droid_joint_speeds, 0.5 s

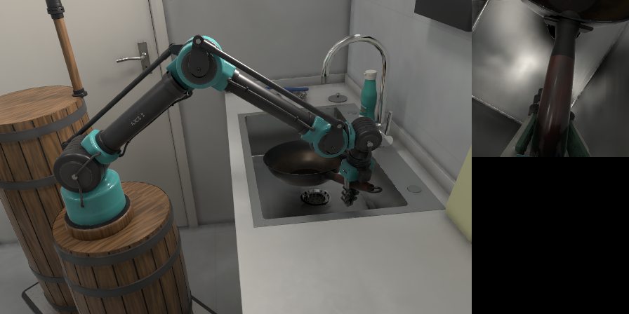R joints -42 54 126 10 94 68, 746 508 716, -17 8 -98, 42 91 0, 8. Camera 1200 -434 1458, -61 62 -49, 74 67 -8

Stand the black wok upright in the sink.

[-0.01, 0.14, 0.16, -0.03, -0.03, 0.02, 1.00]
